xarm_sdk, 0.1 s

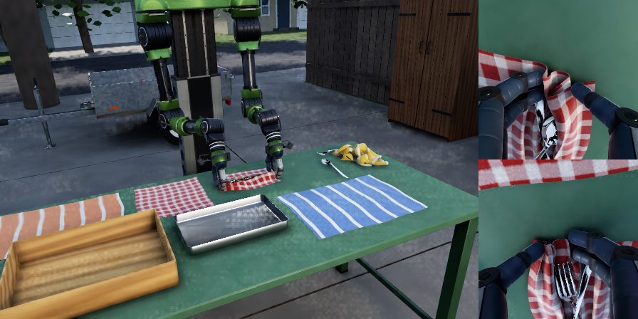R 532 -111 17, -2 0 -100, -100 6 2, 29, tips 0 -24 144, 12 20 146, -12 24 146. L 541 132 17, -2 0 -100, 100 -3 -2, 30, tips 0 23 144, 12 -23 146, -12 -23 146. Base. Camera 1787 -504 673, -86 33 -39, 38 93 -5
right.set_servo_cartesian([531.6, -111.2, 16.6, 179.0, -0.1, -93.6])
right.set_gripper_position(197)
right.move_thumb(0.0, -24.3, 144.1)
right.move_index(11.5, 20.0, 145.7)
right.move_middle(-11.5, 24.0, 145.9)
left.set_servo_cartesian([541.1, 132.1, 16.6, -178.9, 0.0, 88.4])
left.set_gripper_position(199)
left.move_thumb(0.0, 23.5, 144.4)
left.move_index(11.5, -22.9, 146.1)
left.move_middle(-11.5, -23.5, 146.1)
base.move(0.0, 0.0, 0.0)

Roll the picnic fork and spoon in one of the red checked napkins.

right.set_servo_cartesian([533.2, -111.5, 18.1, 171.1, 0.3, -93.6])
right.set_gripper_position(208)
right.move_thumb(0.0, -26.0, 145.0)
right.move_index(11.5, 19.3, 145.2)
right.move_middle(-11.5, 23.6, 145.3)
left.set_servo_cartesian([541.9, 132.3, 20.0, -171.1, 0.0, 88.4])
left.set_gripper_position(210)
left.move_thumb(0.0, 24.5, 144.9)
left.move_index(11.5, -23.1, 146.3)
left.move_middle(-11.5, -24.1, 146.8)
